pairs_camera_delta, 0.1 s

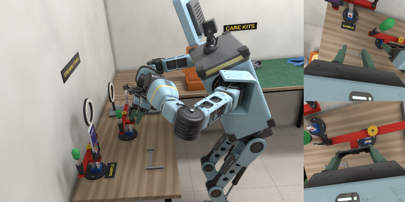R -109 69 1416, -35 82 45, 0 -48 88, 79. L -66 82 1218, -37 82 44, 0 -47 88, 46. Base. Camera 1703, -9 -88 -47

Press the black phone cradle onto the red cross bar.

R: position x=+1 y=+9 z=+5 rotation rx=+0.0 ry=+0.2 rz=-0.2 grip=-10 | L: position x=-1 y=+0 z=+0 | base forward=+0 left=+0 turn_left=+0.0
